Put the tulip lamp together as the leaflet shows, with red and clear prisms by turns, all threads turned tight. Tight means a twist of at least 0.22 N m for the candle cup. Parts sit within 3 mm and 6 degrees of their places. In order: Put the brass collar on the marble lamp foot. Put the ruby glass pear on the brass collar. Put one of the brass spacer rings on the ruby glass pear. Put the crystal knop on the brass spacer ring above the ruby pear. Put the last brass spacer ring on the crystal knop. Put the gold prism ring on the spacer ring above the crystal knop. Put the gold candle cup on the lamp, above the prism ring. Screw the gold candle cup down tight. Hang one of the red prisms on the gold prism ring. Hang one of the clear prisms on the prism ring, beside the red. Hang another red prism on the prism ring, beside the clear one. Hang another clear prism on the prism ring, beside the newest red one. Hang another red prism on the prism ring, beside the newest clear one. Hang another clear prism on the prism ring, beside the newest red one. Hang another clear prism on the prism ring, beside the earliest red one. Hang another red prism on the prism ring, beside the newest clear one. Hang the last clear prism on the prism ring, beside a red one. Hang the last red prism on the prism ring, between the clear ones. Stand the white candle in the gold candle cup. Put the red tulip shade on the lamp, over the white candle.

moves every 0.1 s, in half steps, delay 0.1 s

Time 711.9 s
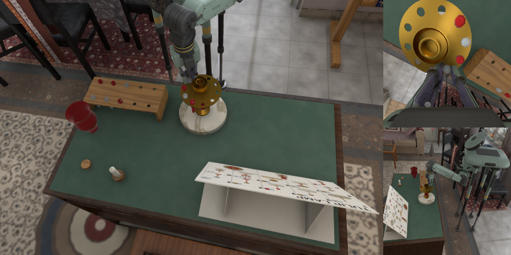C561 R481682398500600500405500467016e530646470

hold
R500500500500500500507
hold
hold
hold
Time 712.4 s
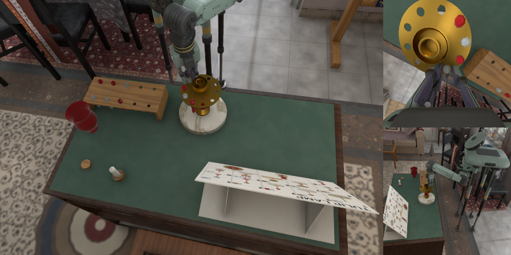C561 R481682398500600500405500467023e530646470

hold
hold
R500480500
R500460500500500500512
R494446501
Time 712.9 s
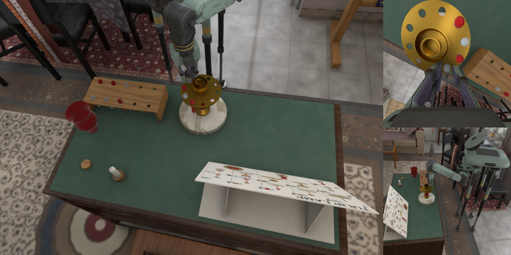C561 R481677398500600500406500467026e529644470

R482444499e482480483
R454464497500502500500e476486470
R426488495
R410510495500504500500
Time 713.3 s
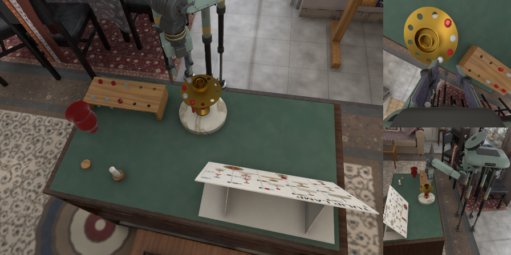C561 R471670398500600500405500468036e524641464

R402522496
R396528495500504500500
R396528495500504500500e454508441
R398528495500504500500e452510441
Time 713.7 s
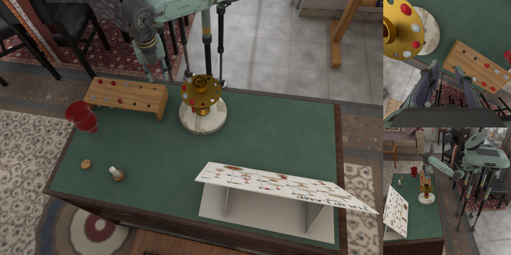C561 R449676397501600500404501471036e515640452

R398528495500504502500e447504446
R396528495
R398530495498504502500
R406534496
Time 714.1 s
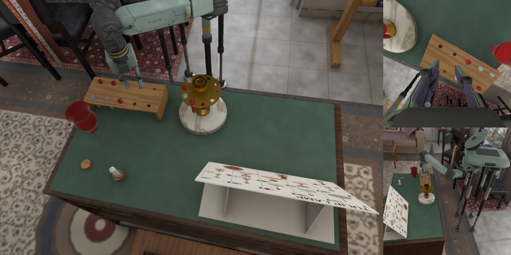C561 R426682396500600500403501474036e501641440

R418540496500502502500
R440548495500502502500
R468550497
R486540500
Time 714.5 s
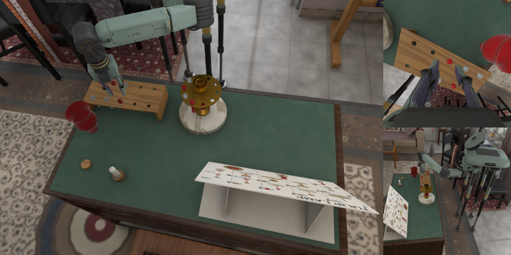C561 R412692395500600500403500475036e493644433

R496526501500502500500
R500512500
hold
hold
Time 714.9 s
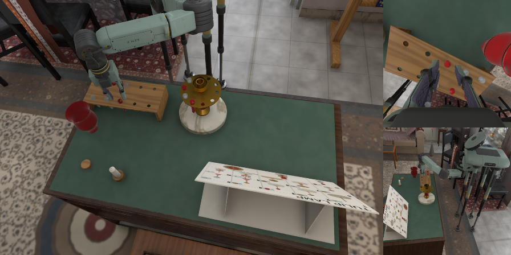C561 R412696395500600500403501476036e493646433

hold
hold
R500514500
R498526500
R498530500
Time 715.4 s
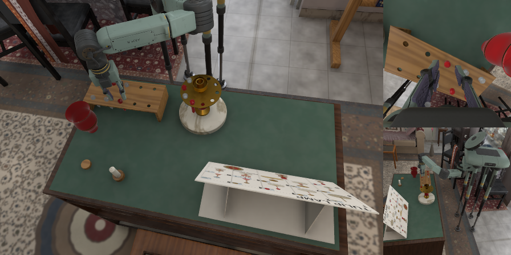C561 R412699395500600500403500476036e493647432

R500528500
R500520500
R500512500
R500506500
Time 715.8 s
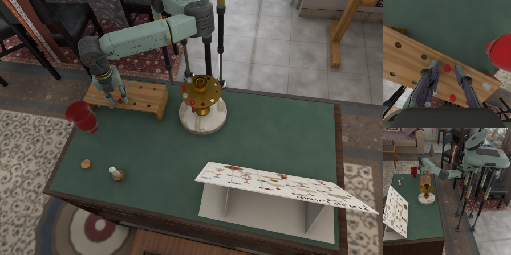C561 R412703395500600500403500476036e493649432

R500502500500500502500
R500500500500500502478
hold
hold
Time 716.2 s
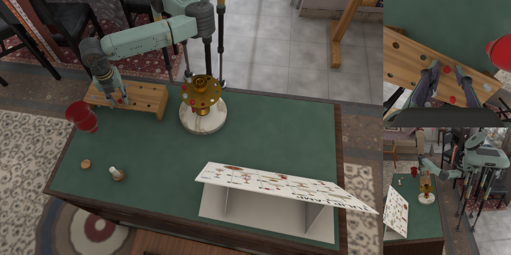C561 R412703395500600500403500476032e494650432

hold
hold
hold
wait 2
R500482500
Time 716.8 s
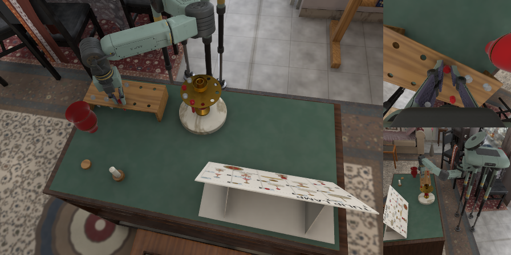C561 R412703395499600500403500476016e494650432

R500460500
R500436500
R502418500
R506406501500494498500
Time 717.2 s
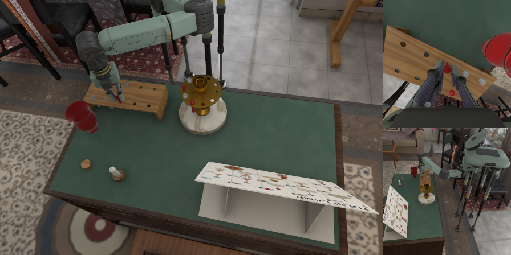C561 R412693395499600500403499476016e492644433

R514404504500486498500e491448523
R533414509500480500500
R559430515500478500500
R578452519500476500500
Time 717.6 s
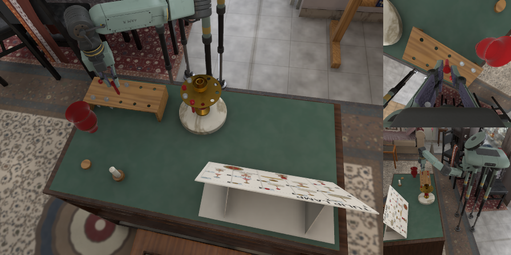C561 R417673396500600500406499465016e495635440

R592468521500474500500
R596480522500472500500
R600484521502470498500e566510550
R600486519502472498500e561524541
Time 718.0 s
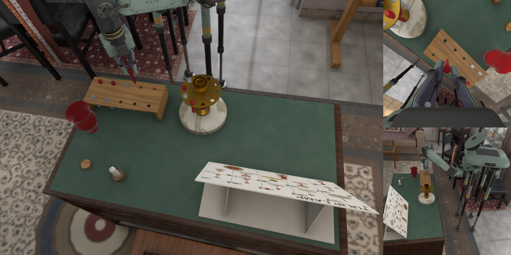C561 R437666401499600499415499447016e510634452

R601486517500470498500e559532539
R599486512500470500500e551522542
R602484509502472500500e546516545
R600484504502474498500e537518538
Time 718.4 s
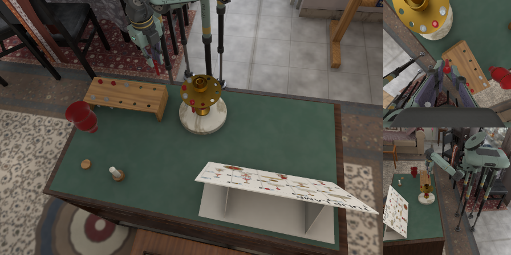C561 R460662405499600499430499429016e522639462

R599488498500474498500e531512539
R594492491500476498500e525500540
R585496486500478498500e517494535
R569508486500482498500e513502524
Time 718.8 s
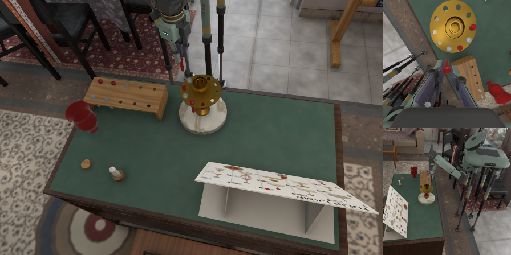C561 R481660404500600499444499417016e528640470

R548520489500488500500e512510516
R525522494500494500500e508504513
R508520497e505496511
R500512500e501496506
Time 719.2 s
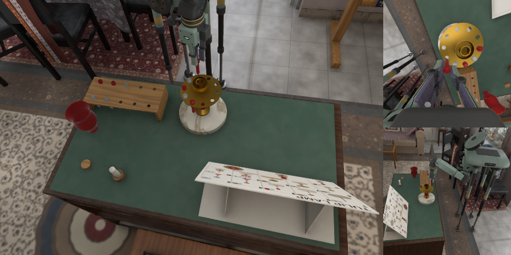C561 R490664402500600500451500413016e530642473

hold
R500500500500498500500
hold
hold
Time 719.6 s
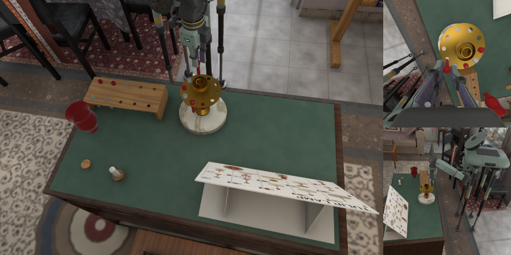C561 R490664402500600500452500412016e529641474

R498510498
R498520498502500500500
R500526500
R500530500
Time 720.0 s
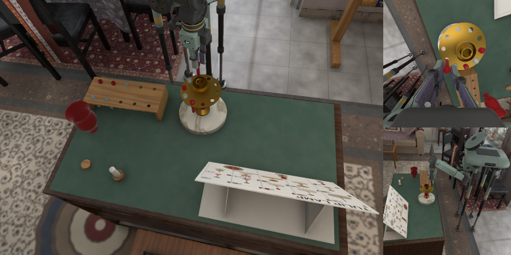C561 R490667402500600501452500412016e530643473

R500540500e509510509
R500550500e507496519
R500548500e508498517
R500538502e507508509
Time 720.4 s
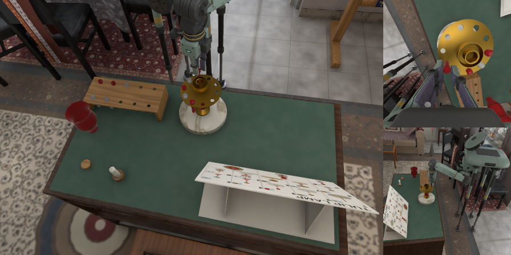C561 R489678402500600501452501412016e532644476

R500526500
R500516500
hold
R500502500
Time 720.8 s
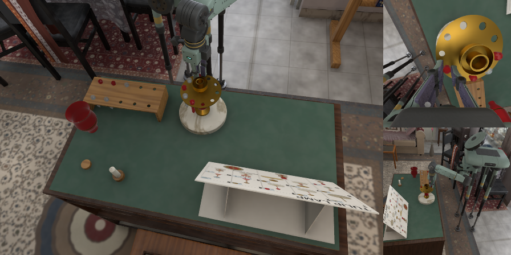C561 R489682402500600501452500412016e533646477

hold
hold
R500500500500500500507
hold
hold
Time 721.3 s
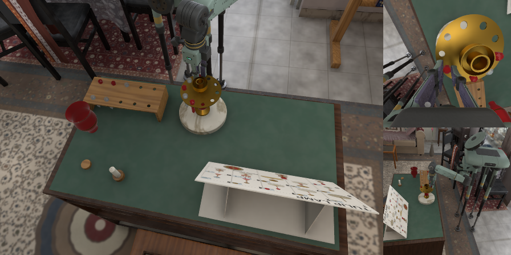C561 R490682402500600500452500412023e533646477

hold
hold
hold
R500484500
R500464500500502500512
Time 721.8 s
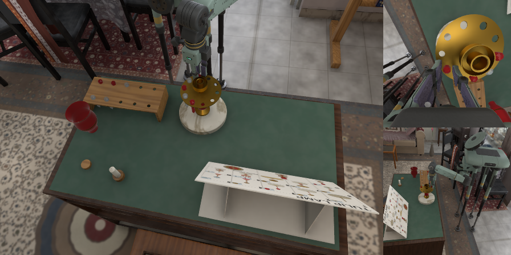C561 R490681402500600501452500412023e532645477

R496448501500504500500
R486444502500506500500e488484486
R463460507500510500500e487492478
R438484511500514500500
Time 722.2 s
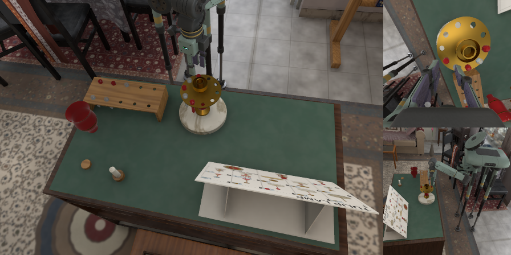C561 R486670402500600500447500415035e530642474

R417502514500520500500
R409516515500524500500
R403524516500526500500
R402526518500528500500
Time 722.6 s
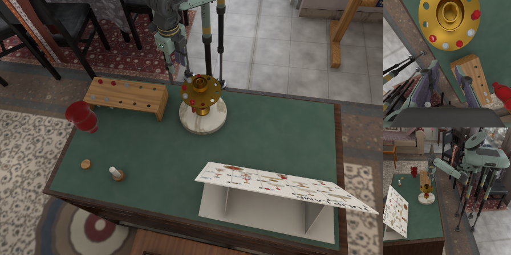C561 R466673406500600500433500425035e526641466

R404524518500528502500
R405524516500528502500e466496455
R403526516500528500500e459500448
R402526518502528500500e455514437
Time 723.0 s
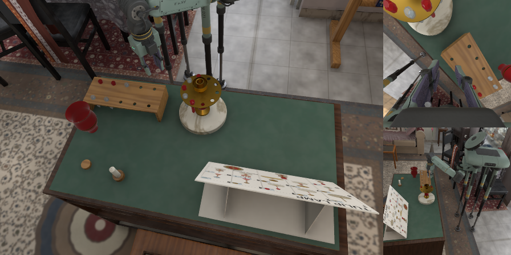C561 R445678409501600500419501441035e518641455

R402526518502526502500
R405528516500526502500
R415534514498524502500
R430540512500520502500
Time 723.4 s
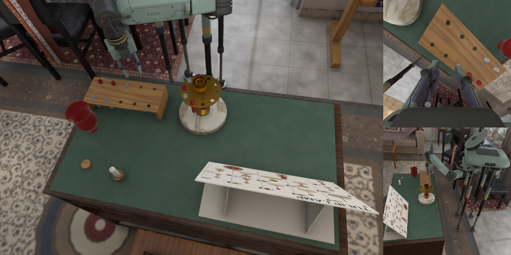C561 R424685413501600500409500458035e507643443

R450544509500516502500
R471544506500512502500
R488534502500508500500
R496524499500504500500
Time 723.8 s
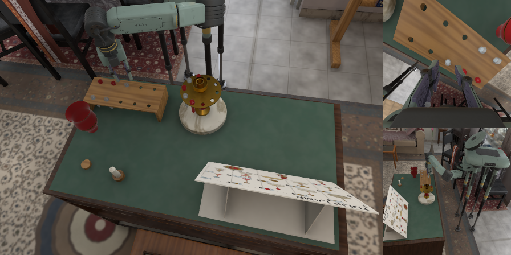C561 R416694414500600500405500467035e502647438

R500512500
hold
R500500500
hold
hold
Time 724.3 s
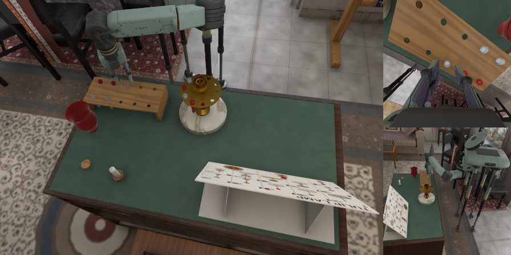C561 R416696414500600500405500468035e502648437

hold
R500512500
R500526500
R500530500
R500526502500502502500
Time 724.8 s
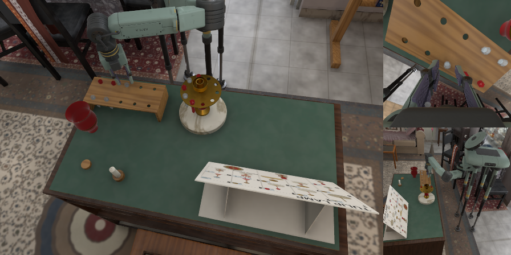C561 R416699414500600500405500468035e503650437

R500520502
R500514500500500500500
hold
hold
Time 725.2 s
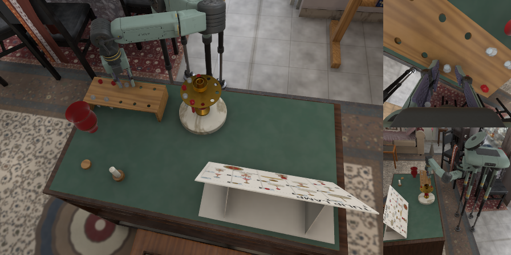C561 R416703415500600500405500468035e503652437

R500500500500500500479
hold
hold
hold
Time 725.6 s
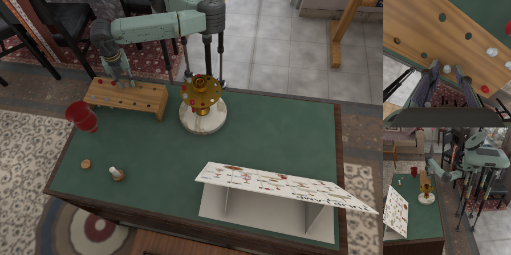C561 R416703415500600500405500468028e503652437

hold
hold
hold
R500500500500500500497
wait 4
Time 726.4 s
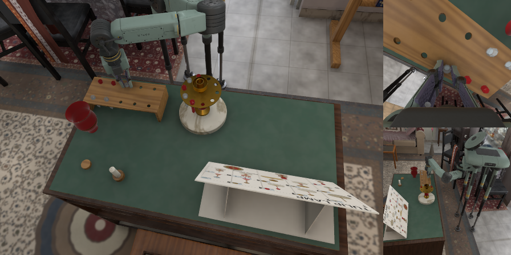C561 R416703415500600500405500468016e503652437

R500480500
R500456500
R500432500
R502416500
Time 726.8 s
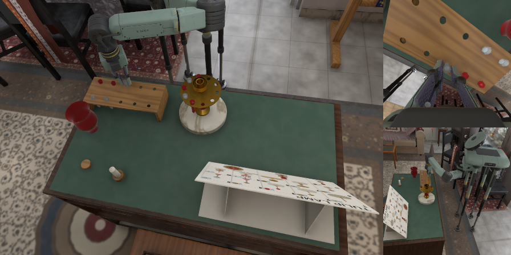C561 R416694415500600500405500468016e502648438

R511416508
R526426516500498500500
R554444530
R579456544500498500500e562488558
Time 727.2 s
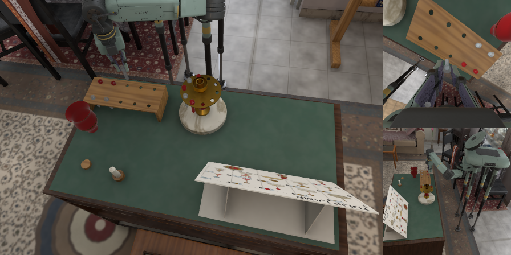C561 R422678418499600500405499468016e506642443

R592468550500496500500
R596474546
R599478543502498498500e568516573
R603478539502496498500e567500597
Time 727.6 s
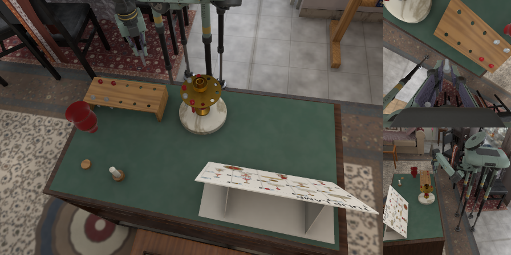C561 R443672428499600499406499466016e522644459

R607478530e559486612
R608478522502496498500e548484612
R606476507502496498500e533484604
R604476491500496498500e522492582
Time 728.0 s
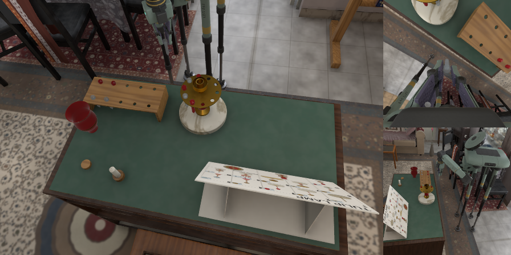C561 R469666433499600500407499462016e533641483

R603476471500496498500e513496552
R594476449e506500517
R579480431500498498500e496500483
R567486417500496498500e489498464
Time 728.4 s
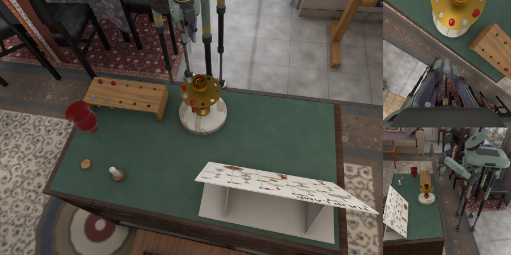C561 R486661423499600500408499461016e535642488

R556492409500496498500e483496451
R545498410e479494448
R534506420498498498500
R523516439
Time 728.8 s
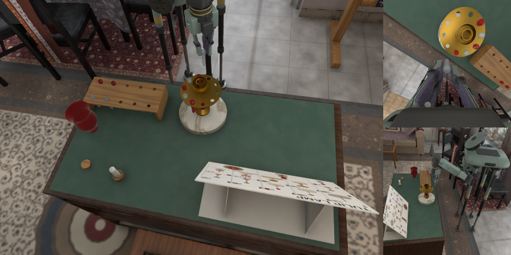C561 R497661403499600501409499459016e531641477

R513522464e496502485
R504522484e499496504
R501514496
hold
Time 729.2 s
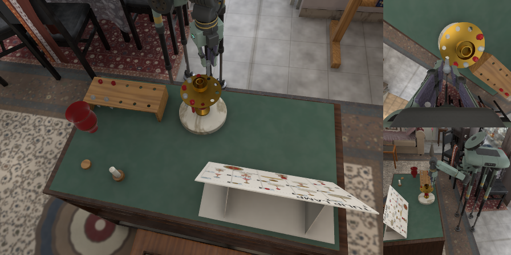C561 R498664400499600500409500459016e530641476

hold
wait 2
R498510500498498500500
R498518500
R500524500
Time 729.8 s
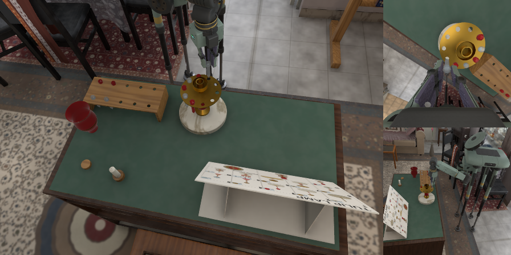C561 R498666400500600499409499458016e531642476

R500532500
R500544500
R500550500
R500546500
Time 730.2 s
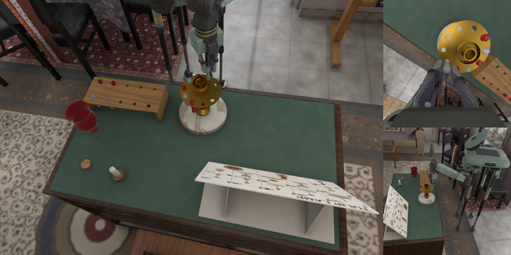C561 R498675400500600499409500458016e533647477

R500538500
R500526500e503502507
R500518500e501490510
Re499490506
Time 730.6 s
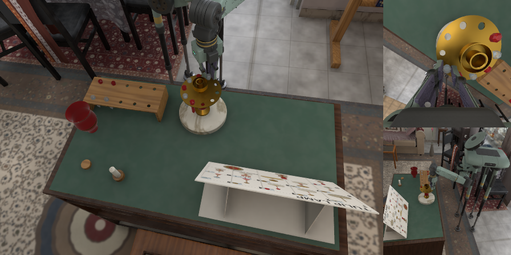C561 R498682400500600499409499458016e534648479

hold
R500500500
hold
R500500500500502500507
hold
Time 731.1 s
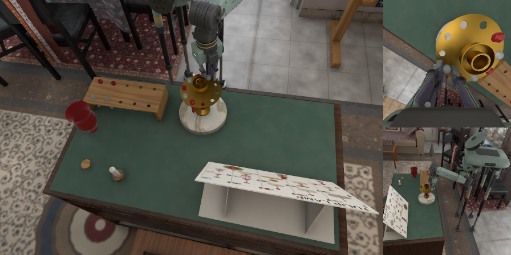C561 R498682400500600499409499458017e534648479

R500500500500500500500
hold
hold
hold
R500482500
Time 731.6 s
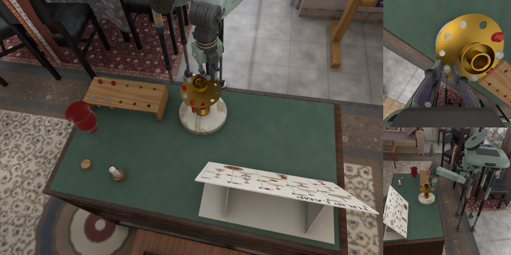C561 R498682400500600499409499458024e534648479

R498462500500500500512
R494450501500502500500
R484446502500506500500
R457460504500510500500
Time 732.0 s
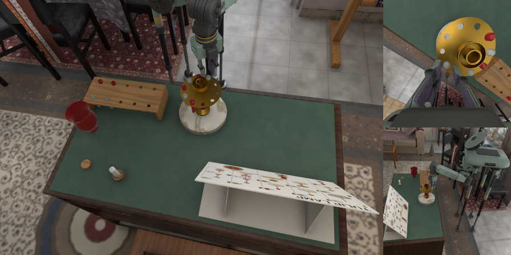C561 R497674400500600499409499460024e532643478

R430478508500514498500e484492471
R410498509500520498500
R404512510500522500500
R400518510502522502500
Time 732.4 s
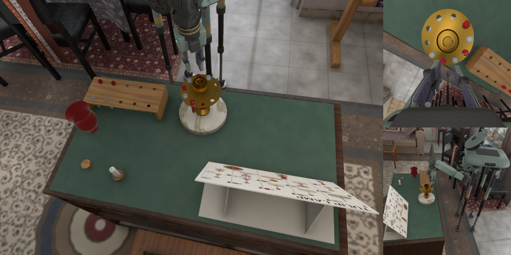C561 R481670402501600499404500471035e528642470

R400518508502524502500
R398518507500526500500
R400518508500524500500
R400518506500524502500e459494450
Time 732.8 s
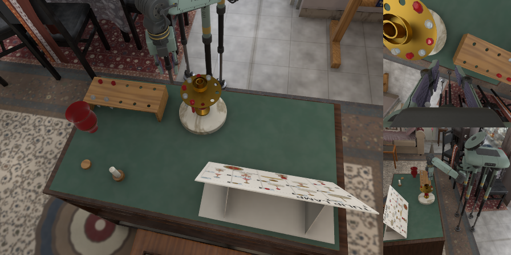C561 R459674404501600499401501490036e521642459

R398520503500526502500e453494447
R399520500500526502500e448498444
R399520498500526502500e441512435
R400518496500526500500e435518434
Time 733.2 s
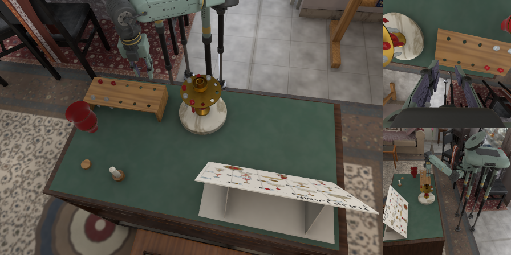C561 R436679404500600500400500509036e509642446

R400518494500524500500e430510441
R399520487500524502500e425506447
R403524484500524502500
R414530481500520502500
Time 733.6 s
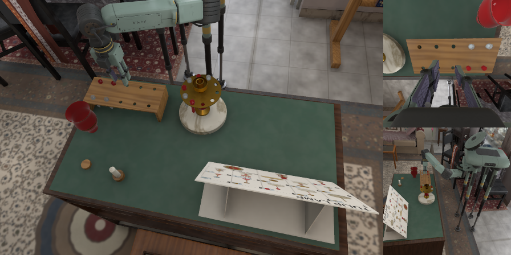C561 R414683402500600500404500528036e492644434

R424536481498518502500
R446542484498514502500
R469542489500510502500
R485534494500508502500
